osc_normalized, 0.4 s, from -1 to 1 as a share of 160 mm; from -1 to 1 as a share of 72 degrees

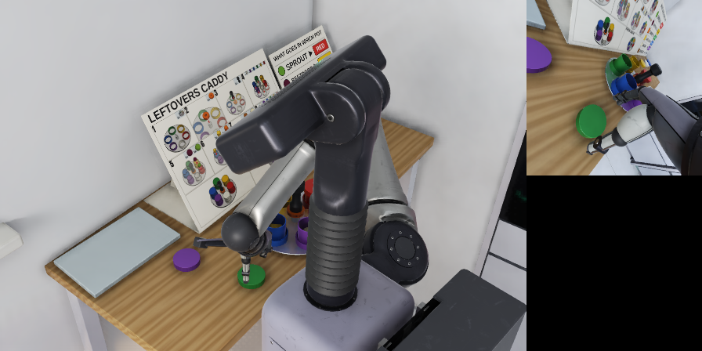R 381 -172 50, 0 0 -100, 46 -89 0, 81, tips 13 -8 104, 20 87 105, 5 87 105, -8 34 55. Base. Camera -259 413 950, 57 -55 -61, -69 -72 0

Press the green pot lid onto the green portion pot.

[-0.003, 0.004, -0.030, 0.000, 0.000, 0.000, -1.00, 0.000, 0.000, 0.000, 0.000, 0.000, 0.000, 0.000, 0.000, 0.000, 0.000, 0.000, 0.000, 0.000, 0.000, 0.000]
